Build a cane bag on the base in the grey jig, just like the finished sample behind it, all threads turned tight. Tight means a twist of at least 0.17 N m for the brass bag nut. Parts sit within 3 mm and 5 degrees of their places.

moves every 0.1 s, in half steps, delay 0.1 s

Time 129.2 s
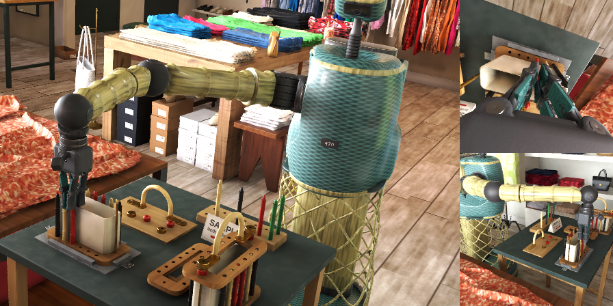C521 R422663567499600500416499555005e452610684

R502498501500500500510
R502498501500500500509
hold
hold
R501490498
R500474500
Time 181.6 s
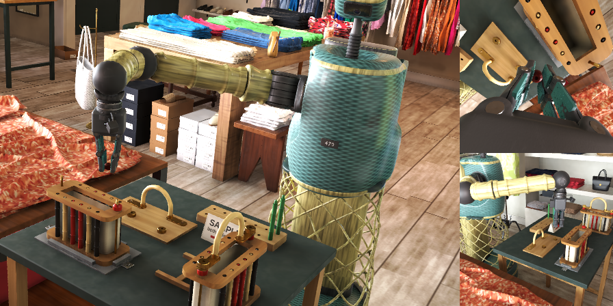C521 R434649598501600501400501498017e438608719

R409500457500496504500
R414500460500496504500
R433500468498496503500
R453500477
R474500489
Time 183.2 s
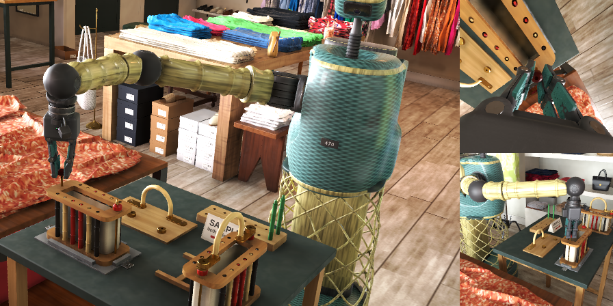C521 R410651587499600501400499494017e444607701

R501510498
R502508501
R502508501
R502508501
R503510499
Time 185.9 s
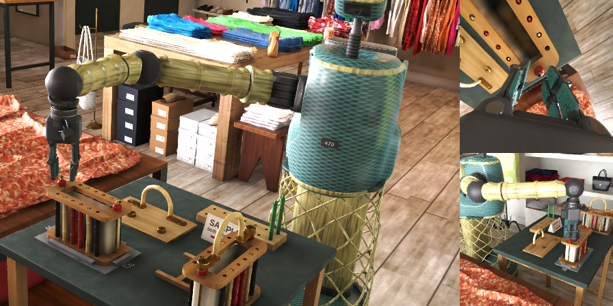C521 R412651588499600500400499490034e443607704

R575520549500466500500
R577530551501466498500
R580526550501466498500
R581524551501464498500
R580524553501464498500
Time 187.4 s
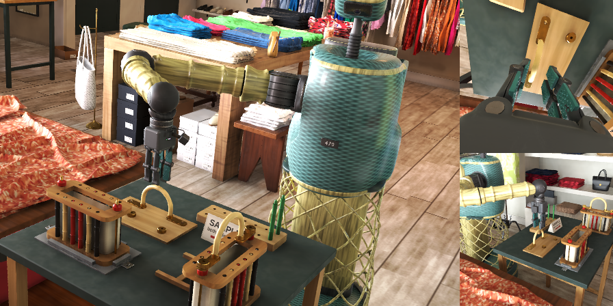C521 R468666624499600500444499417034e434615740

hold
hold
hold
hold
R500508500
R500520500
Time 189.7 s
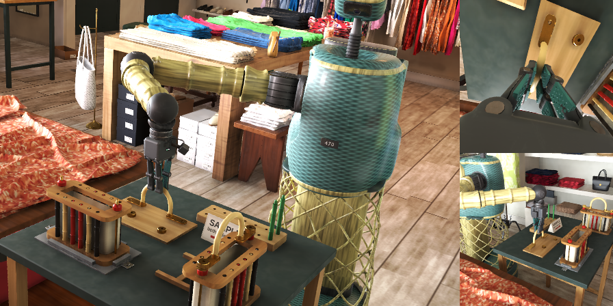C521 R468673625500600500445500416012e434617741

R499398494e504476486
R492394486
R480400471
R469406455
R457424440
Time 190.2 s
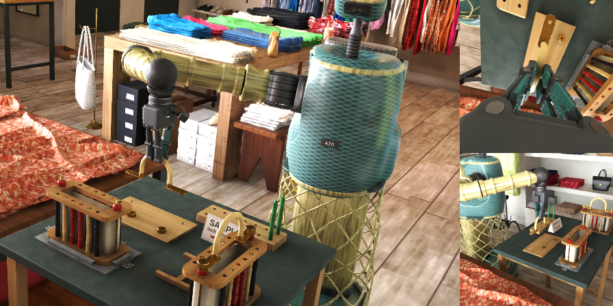C521 R466647621500600500445500416012e435609736

R449442428
R441462421e517482428
R437478416e519488425
R436492413e522490424
R438496411498500503500e525492422
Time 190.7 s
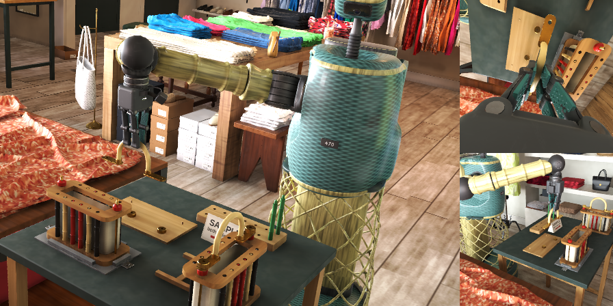C521 R451632601501600501445502416012e439602718

R438500411
R438500414
R445500426
R458500443
R474500462
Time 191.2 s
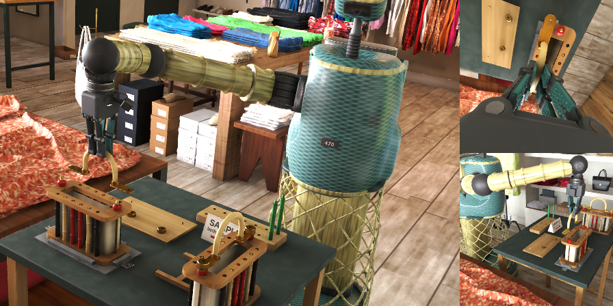C521 R434632578501600501445501416012e448599695

R489500484
R496500495
hold
hold
hold
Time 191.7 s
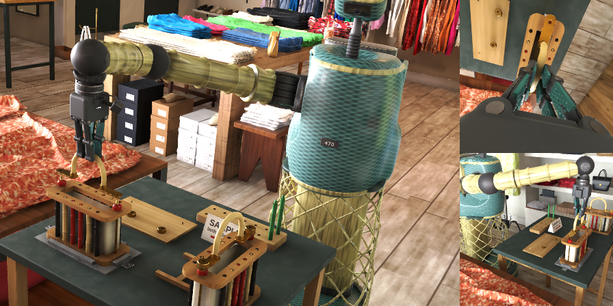C521 R430632573499600500445500416012e451599690

hold
hold
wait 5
R503502499
R504506500499500497500
R502508501
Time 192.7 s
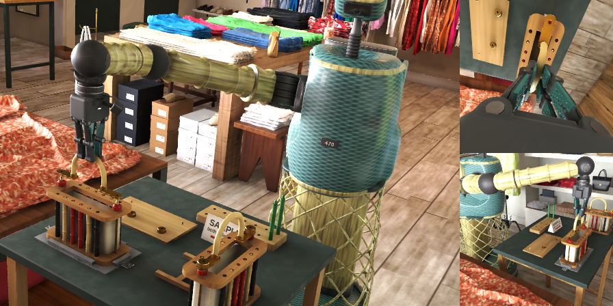C521 R430633573500600500445500416012e451599690

R502506501
R502506501
R502506501
R502508501
R502508501
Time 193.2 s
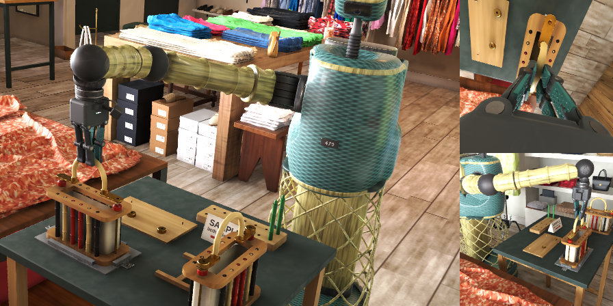C521 R430635573500600500445500416012e451600690

R502508501
R503506499
R503506499
R502504501
R500502500
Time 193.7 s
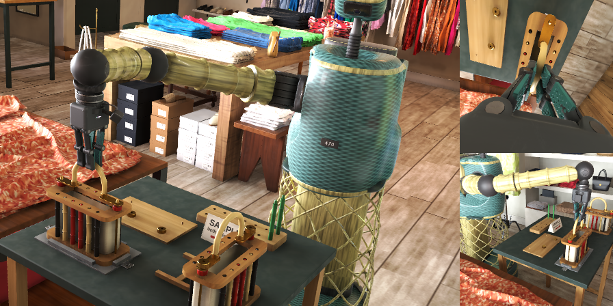C521 R430638573500600500445500416012e450601690

hold
hold
R502500501500500500518
hold
R503500499
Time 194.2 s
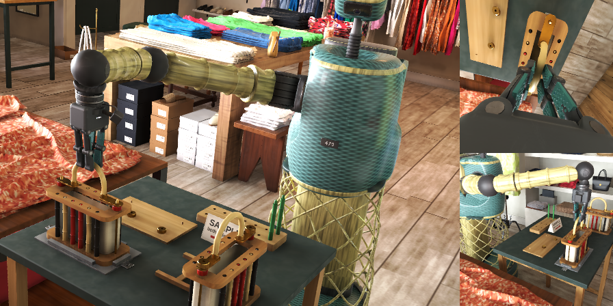C521 R430638573500600501445501416026e450601690

hold
R503496499
R500484500
R502468501
R506440501
R511422505500494500504
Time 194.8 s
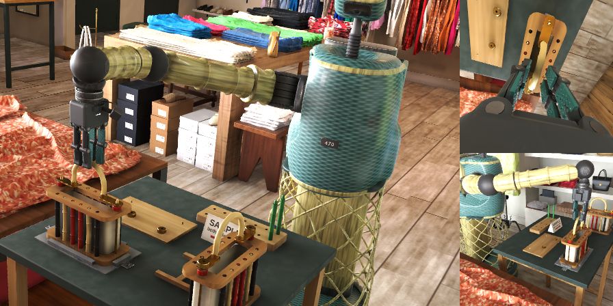C521 R430635573500600501445501416030e451600690

R531450515500482500500
R548498525499472502500e480510532
R555534530500468500500
R558552532500466500500
R564554530500464500500
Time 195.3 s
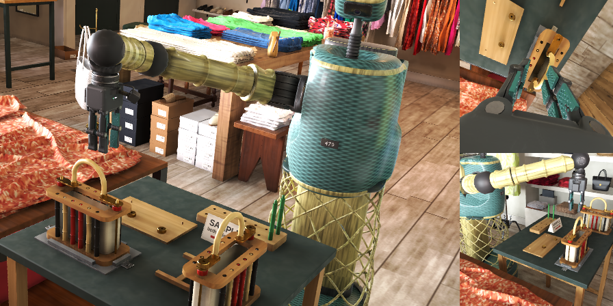C521 R439628578500600500461500408034e449598695

R563554532501464498500
R561556531501464498500
R561558531501464498500
R561556531500464500500
R561558534500464500500
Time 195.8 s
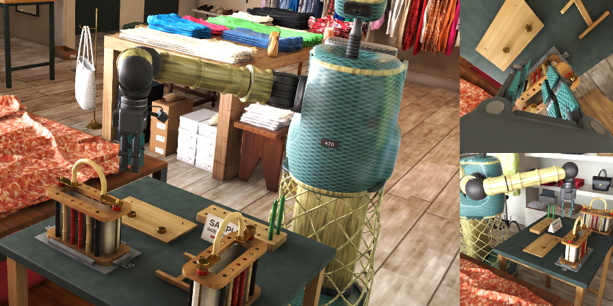C521 R455643586499600500495500400034e443605705

R560564533501464498500e487530525
R557572529501466498500e489534517
R551586525501470498500e490538515
R543594522501476498500e492540514
R528596515500482500500
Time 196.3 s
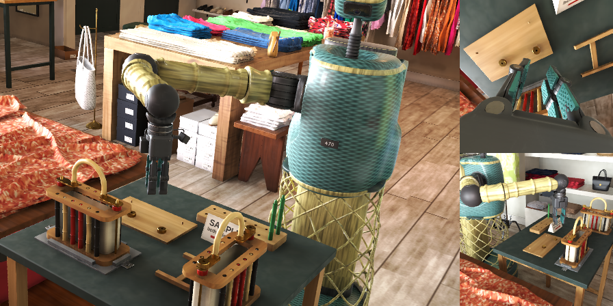C521 R471662595499600500527500404034e440613711

R518594509500490500500
R511578505501496498500
R505554503
R502530501
hold
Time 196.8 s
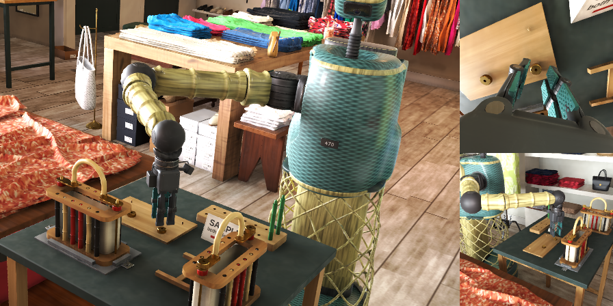C521 R476685597500600501536501407034e439621712

hold
R502498501
hold
hold
R501512498
R501522498
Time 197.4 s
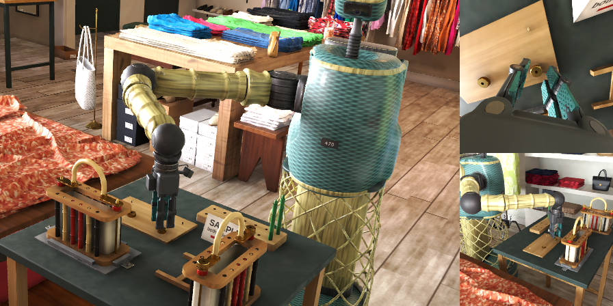C521 R475686597500600500536500407034e439621712

R502524501500498500500
R502518501
R502510501
hold
R500500500
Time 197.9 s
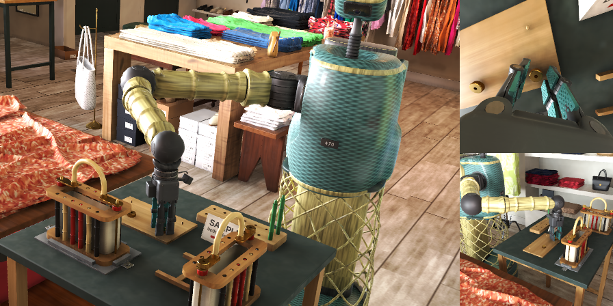C521 R476691597500600500536500407034e439623712

R500498500500500500466
hold
hold
hold
R502496501
R502482501e500500500
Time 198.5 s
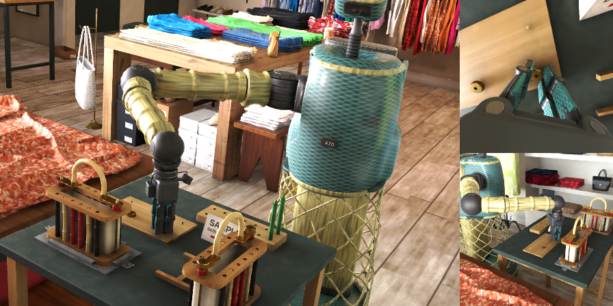C521 R475691597500600500536500407020e439623712

R501462498e500496500
R501432498
R501404498
R499392494500496500500
R492392486500490500500
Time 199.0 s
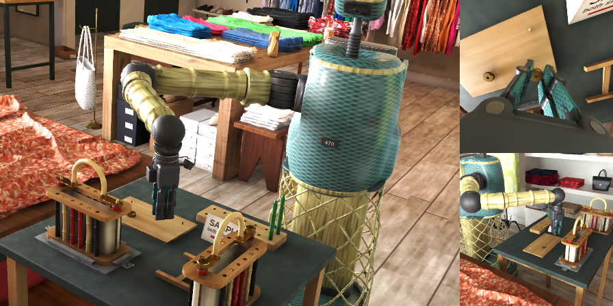C521 R475677597500600500536500407020e439618713

R484398473500482500500e511464479
R476408464502472501500e515470469
R469432455501466503500e516478463
R468456449499464502500
R468478449499464502500
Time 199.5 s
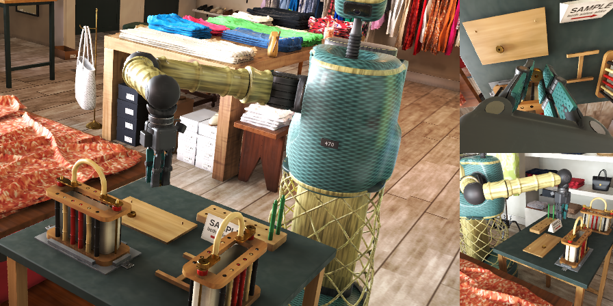C521 R470651589500600500555500416020e442609706

R466492448499464502500
R466498448499462502500
R468500449499462502500
R468500449499464502500
R466502448499464502500
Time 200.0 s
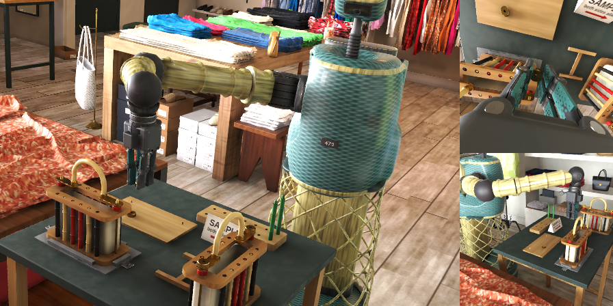C521 R460648575500600501581500441020e447607694

R465502450499462502500
R469502452498464503500
R475500461498472503500
R482500472499480502500
R491502485499488502500e508508486
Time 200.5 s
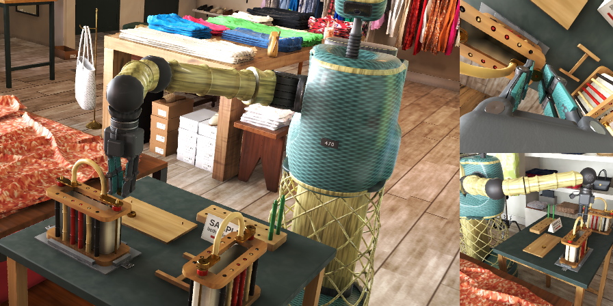C521 R452648562500600501595501470020e454607682

R497502493
hold
hold
hold
hold
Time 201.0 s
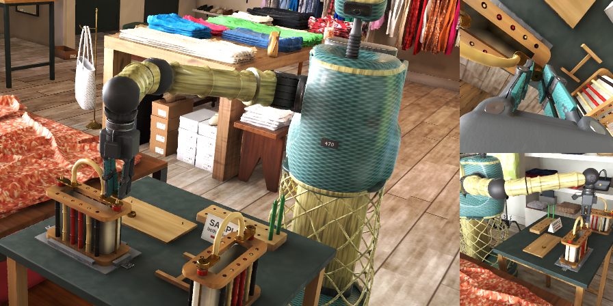C521 R450648560499600500597501475020e456607679

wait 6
R502502501
R502504501
R502508501
R502508501
R500508500
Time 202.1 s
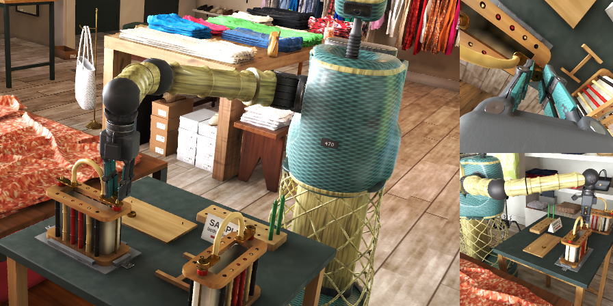C521 R450649560499600500597501475020e455608680

R501508498
R503508499
R502508501
hold
hold
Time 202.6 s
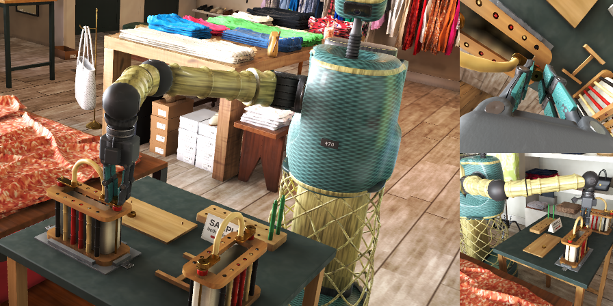C521 R450652560499600500597501475020e455609680

hold
R500500500500518500500
R500500500500542500500
R500500500500568500500
R500500500500590500500
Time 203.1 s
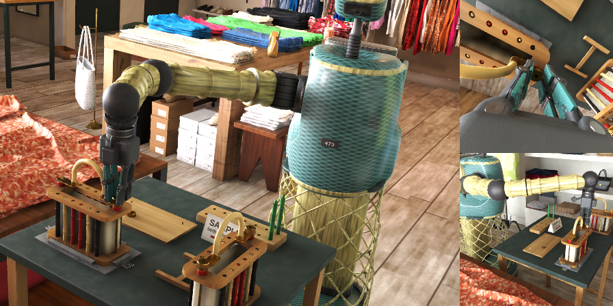C521 R450652560499600500589501455020e455609680

R500500500500600500500e499504502
R500500500500600500500
R502500501500600500500
R502500501500600500500
R502500501500600500500
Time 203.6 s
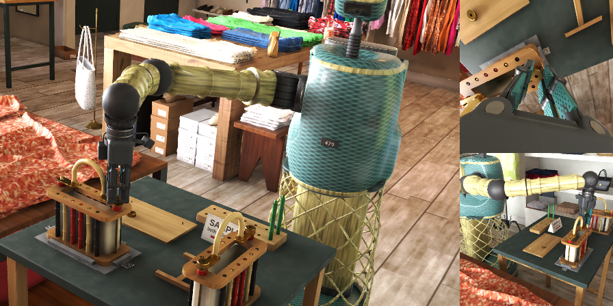C521 R450652560499600500515501401020e455608680

R500500500500600500500
R500500500500600500500
R500500500500600500500e499506502
R502500501500598500500
R502500501500598500500
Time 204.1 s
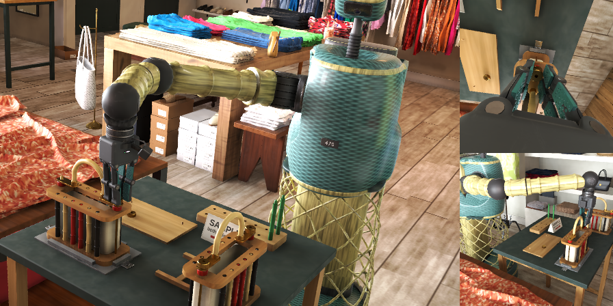C521 R450652560499600500428500431020e455608680

R502500501500600500500
R500500500500600500500
R500500500500600500500
R502500501500600500500
R502500501500600500500e499500502
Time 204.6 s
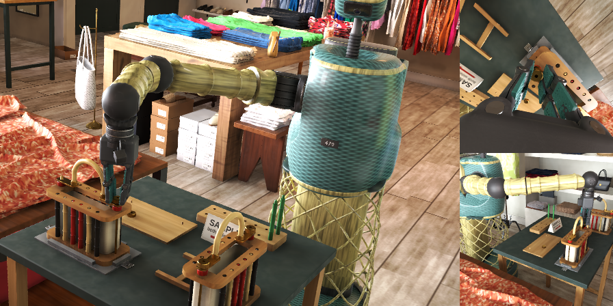C521 R450652560499600500402499519020e455606680

R502500501500600500500
R500500500500600500500
R501500498500600500500
R501500498500600500500
R502500501500600500500e499500502
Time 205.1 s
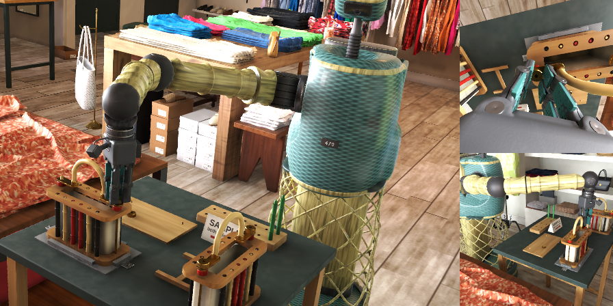C521 R450652560499600500459500591020e456605680

R502500501500600500500
R500500500500600500500
R500500500500600500500
R503500499500598500500
R503500499500598500500e504478500
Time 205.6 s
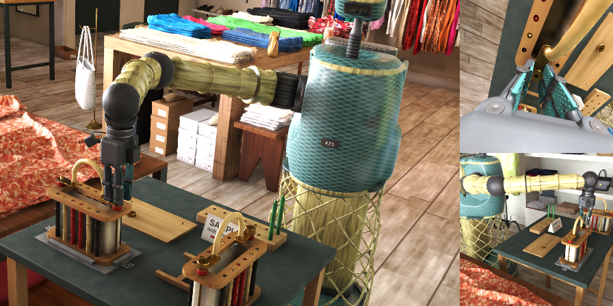C521 R450652560499600500552500586020e456603681

R503500499500598500500
R503500499500580500500
R500500500500554500500
R500500500500528500500
hold
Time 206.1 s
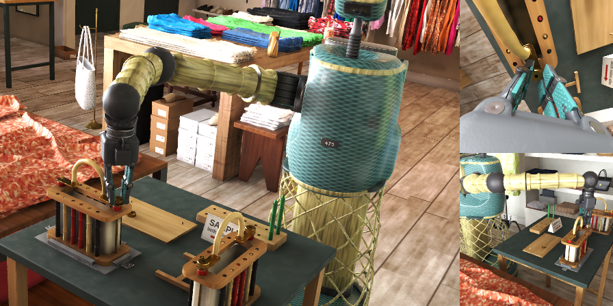C521 R450652560499600500595501531020e457599681

R500500500500502500500
hold
R501500498500500500510
R501500498500500500506
hold
R502498501
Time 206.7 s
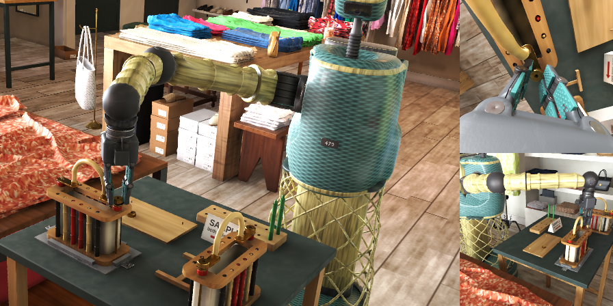C521 R450652560499600500596501529026e457599680

hold
R502498501500486500500
R503500499502466501500
R503500499504440505500
R503498499506416506500
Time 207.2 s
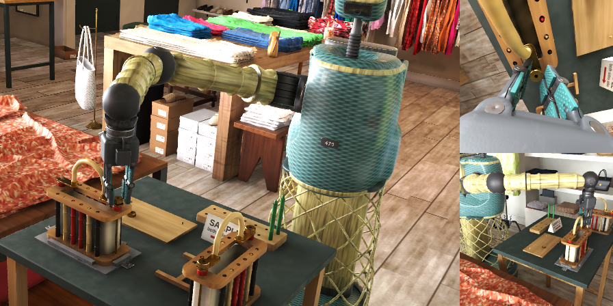C521 R450652560499600501591501541026e457599680

R503498499505404503500
R501498498504400500500
R500500500506400499500
R502498501506400499500
R503498499504400498500
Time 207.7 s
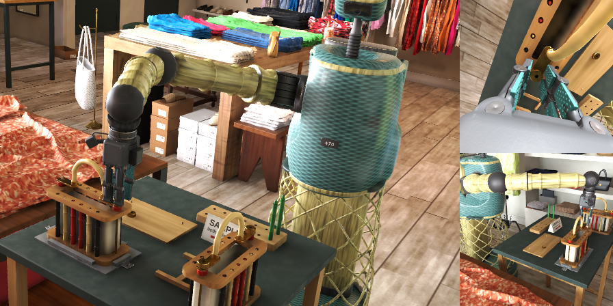C521 R450652560495600503526498597026e458600679

R503498499504400498500e497512501
R502500501504402498500
R500500500504402498500
R500498500504400498500
R503498499504400498500
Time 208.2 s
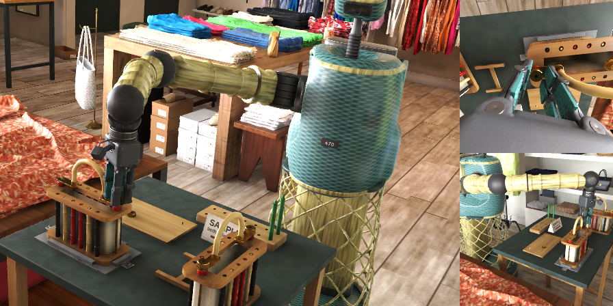C521 R450652560495600503436494576026e457601679

R503500499505400496500
R502500501505400496500
R502500501504402498500
R502498501504402498500e498510499
R500498500504400498500
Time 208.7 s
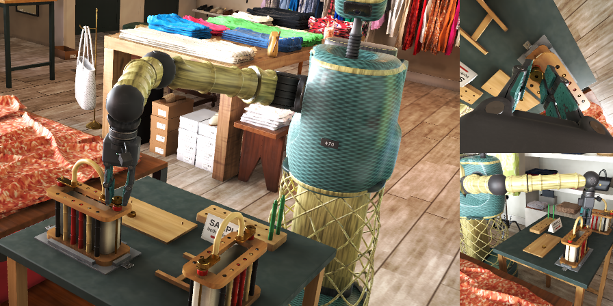C521 R450652560495600503401495491026e457602679

R500500500504400498500
R502498501504400498500
R502498501506400499500
R500500500506400499500
R501500498504400498500
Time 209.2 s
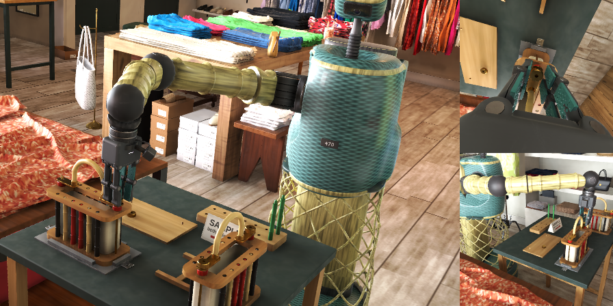C521 R450652560495600503450500413026e457604679

R503500499504402498500e498508499
R502498501504402498500
R502498501505400496500
R500498500505400496500
R500500500502402497500
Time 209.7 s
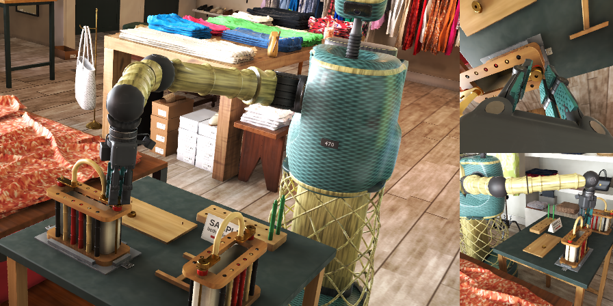C521 R450652560495600503542505410026e457605679

R500500500499402494500
R500498500497414493500e492516509
R502498501499440494500
R502500501499464497474
hold
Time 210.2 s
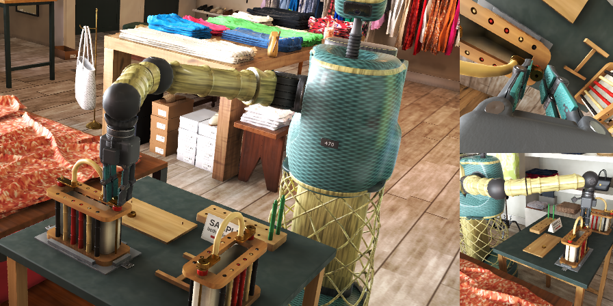C521 R450652560499600501595501469026e455607680

hold
R502498501500500500500
R502498501500508500500
R502498501500526500500
R500498500500550500500
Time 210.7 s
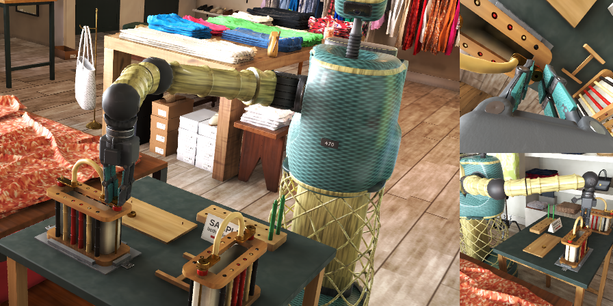C521 R450652560499600500596501473020e455607680

R500498500500578500500
R502498501500596500500
R502498501500600500500
R502498501500600500500
R502498501500600500500
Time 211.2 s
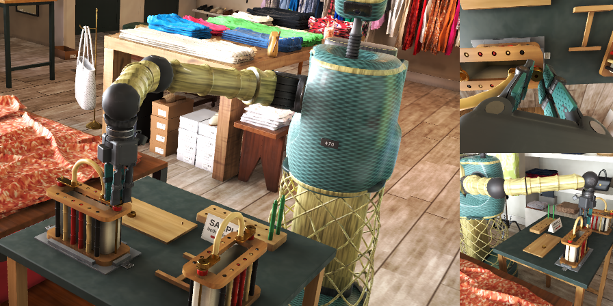C521 R450652560499600500553500415020e455606680

R502498501500600500500e500500500
R502498501500600500500
R500498500500600500500
R500498500500600500500
R502498501500600500500
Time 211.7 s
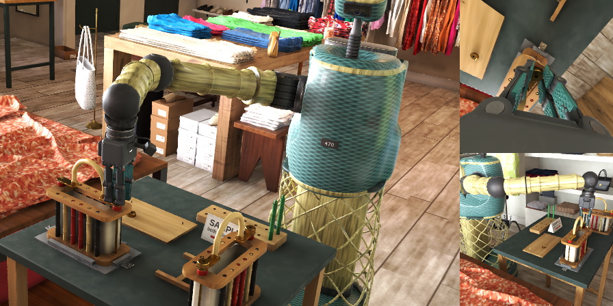C521 R450652560499600500461500408020e456605680

R502498501500600500500
R502498501500600500500e499502502
R502498501500600500500
R503498499500600500500e504480500
R503498499500600500500e507468500
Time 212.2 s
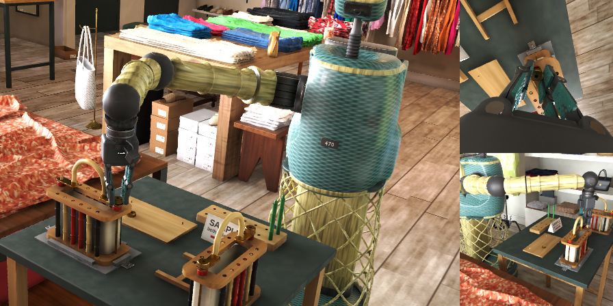C521 R450652560499600500402499479020e456604681

R503498499500600500500
R500498500500600500500
R500498500500600500500
R502498501500600500500
R502498501500598500500
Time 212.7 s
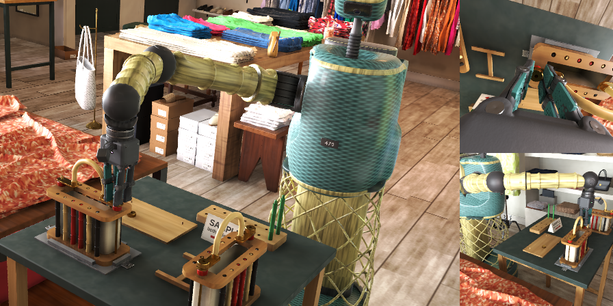C521 R450652560499600500427499569020e457598681

R503498499500598500500
R503498499500600500500
R503498499500600500500
R503498499500600500500e502496501
R502498501500600500500
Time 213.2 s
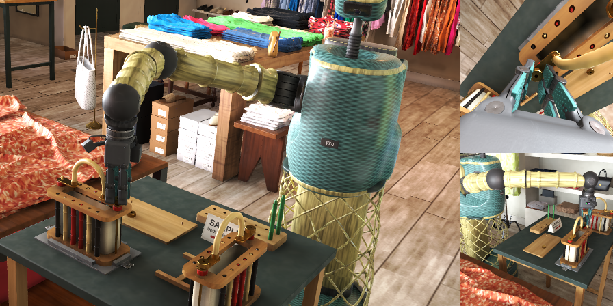C521 R450652560499600500514500599020e458595681

R500498500500600500500
R500498500500600500500
R503498499500592500500
R503498499500568500500
R502498501500542500500
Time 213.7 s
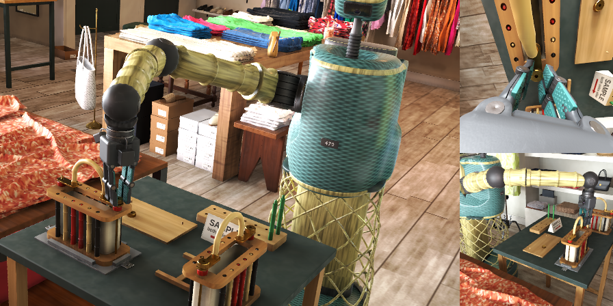C521 R450652560499600500588501547020e459592680

R502498501500520500500
R502498501500506500500
hold
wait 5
R502498501500500500510
R502498501500500500506
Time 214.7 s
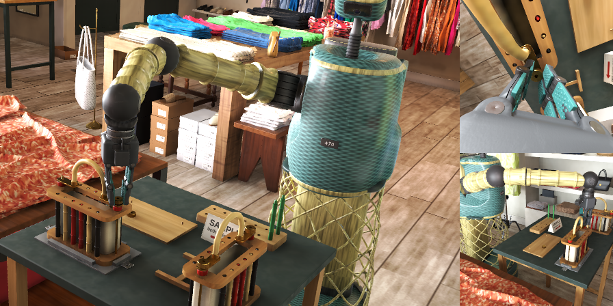C521 R450652560499600500596501529020e459592681

hold
hold
R500498500500496500500
R500498500502480501500
R502498501502458504500
